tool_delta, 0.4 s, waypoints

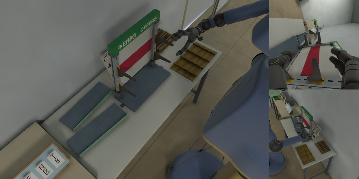R 274 1067 1118, -79 18 -58, -28 -96 8, 112, tips 0 -71 177, 15 64 178, -15 64 178. Base. Camera 1399, -1 81 58, 100 1 0

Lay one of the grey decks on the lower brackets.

R523496600515482506471t500513500i500481500m500481500 B500500500
